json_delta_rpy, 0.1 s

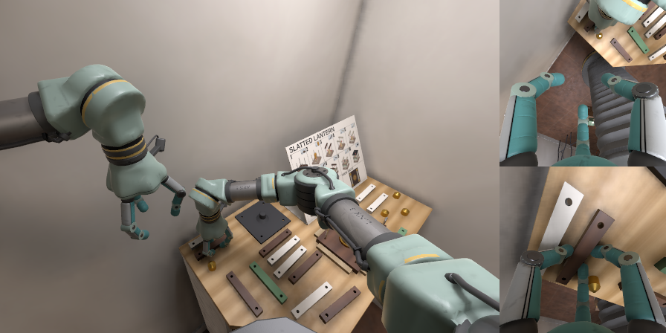R 533 -75 16, 0 0 -100, -95 -32 0, 29, tips 0 -25 146, 18 11 146, -18 11 146. L 448 45 314, 0 0 -100, 0 -100 0, 63, tips 0 40 147, 34 -20 147, -34 -20 147. Base. Camera 108 -31 665, 74 -29 -61, -36 -93 0

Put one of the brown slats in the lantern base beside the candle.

{"right": {"position": {"x": 0.0, "y": -0.2, "z": 0.4}, "grip": 0.09, "thumb": {"thumb_x": 0.0, "thumb_y": 1.8, "thumb_z": -0.9}, "index": {"index_x": -1.7, "index_y": -1.5, "index_z": -0.9}, "middle": {"middle_x": 2.2, "middle_y": -1.1, "middle_z": -0.9}}}
